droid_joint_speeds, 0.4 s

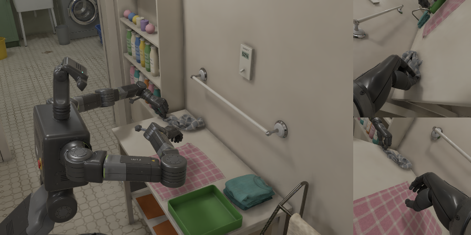R joints 94 30 -94 114 34 -55 67, 524 30 842, 25 17 -95, 78 54 30, 30, tips 16 24 124, 21 69 126, 4 70 126, -13 70 122, -28 72 109. L joints 81 36 -67 9 138 -82 -113, 654 405 762, 33 -30 -90, -30 86 -40, 0, tips 16 -39 123, 16 -54 124, 6 -44 73, -10 -40 65, -21 -40 58. Torso joints 182. Base. Camera -72 -1310 1841, 37 78 -50, 90 -44 -2

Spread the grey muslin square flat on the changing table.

[0.00, 0.00, 0.00, 0.00, 0.00, 0.00, 0.00, 0.69, 0.000, 0.000, 0.000, 0.000, 0.000, 0.000, 0.000, 0.000, 0.000, 0.000, 0.000, 0.000, 0.000, 0.000, 0.000, -0.04, 0.07, 0.01, 0.14, 0.01, 0.05, 0.04, 1.00, 0.003, -0.027, -0.014, 0.006, 0.026, -0.017, 0.000, -0.001, -0.010, 0.000, 0.000, -0.009, 0.002, -0.003, -0.006, 0.000, 0.000, 0.000, 0.000]
